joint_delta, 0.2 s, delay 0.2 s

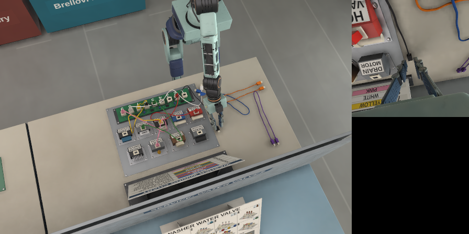R joints 27 39 14 112 25 5 -48, 588 -104 47, 44 6 -90, -10 99 1, 24. Torso joints 391. Base. Camera 1022 -540 1550, -33 15 -93, 34 94 3

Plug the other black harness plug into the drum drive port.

R489513494500507479512500 B500500500
